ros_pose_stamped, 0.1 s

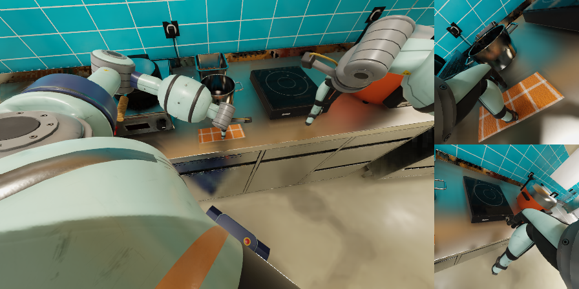R 539 8 1129, 0 0 -100, 100 0 0, 96, tips 15 -12 123, 21 106 124, 4 106 125, -13 107 122. L 475 287 916, 4 3 -100, -70 -71 -4, 45, tips 15 -3 124, 15 -83 125, 6 -43 74, -10 -40 66. Camera 108 42 1432, 46 34 -82, 58 -81 -1
right_pose: {position: {x: 0.5392, y: 0.0081, z: 1.1295}, orientation: {x: 0.707, y: 0.707, z: 0.000, w: 0.000}}
right_gripper: {position: 0.0960}
right_thumb: {thumb_x: 0.0149, thumb_y: -0.0120, thumb_z: 0.1231}
right_index: {index_x: 0.0211, index_y: 0.1056, index_z: 0.1242}
right_middle: {middle_x: 0.0039, middle_y: 0.1063, middle_z: 0.1253}
right_ring: {ring_x: -0.0126, ring_y: 0.1067, ring_z: 0.1216}
left_pose: {position: {x: 0.4752, y: 0.2870, z: 0.9161}, orientation: {x: -0.925, y: 0.380, z: -0.011, w: 0.018}}
left_gripper: {position: 0.0452}
left_thumb: {thumb_x: 0.0147, thumb_y: -0.0029, thumb_z: 0.1239}
left_index: {index_x: 0.0148, index_y: -0.0829, index_z: 0.1254}
left_middle: {middle_x: 0.0063, middle_y: -0.0433, middle_z: 0.0740}
left_ring: {ring_x: -0.0100, ring_y: -0.0403, ring_z: 0.0659}

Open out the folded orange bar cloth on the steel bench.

right_pose: {position: {x: 0.5393, y: 0.0080, z: 1.1295}, orientation: {x: 0.707, y: 0.707, z: 0.000, w: 0.000}}
left_pose: {position: {x: 0.4744, y: 0.2870, z: 0.9139}, orientation: {x: -0.924, y: 0.381, z: -0.012, w: 0.020}}
left_gripper: {position: 0.0491}
left_thumb: {thumb_x: 0.0156, thumb_y: 0.0000, thumb_z: 0.1239}
left_index: {index_x: 0.0148, index_y: -0.0840, index_z: 0.1255}
left_middle: {middle_x: 0.0063, middle_y: -0.0434, middle_z: 0.0738}
left_ring: {ring_x: -0.0100, ring_y: -0.0402, ring_z: 0.0660}
